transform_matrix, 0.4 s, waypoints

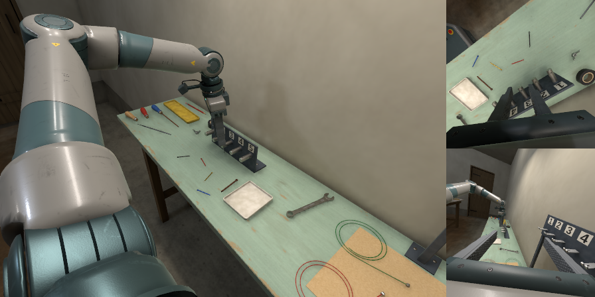R 487 -108 340, 31 95 -11, 95 -29 12, 128. L 509 600 98, 12 -4 -99, 42 91 1, 43. Camera 108 70 537, 50 64 -59, 79 -62 0
right matrix: -0.080 0.948 0.307 0.487 0.141 -0.294 0.945 -0.108 0.987 0.119 -0.110 0.340; gripper: 0.128
left matrix: -0.902 0.415 0.120 0.509 0.414 0.910 -0.040 0.600 -0.126 0.014 -0.992 0.098; gripper: 0.043

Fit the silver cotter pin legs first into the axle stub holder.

right matrix: -0.081 0.948 0.308 0.487 0.140 -0.295 0.945 -0.107 0.987 0.120 -0.109 0.340
left matrix: -0.870 0.428 0.246 0.500 0.417 0.904 -0.097 0.594 -0.264 0.019 -0.964 0.121; gripper: 0.054
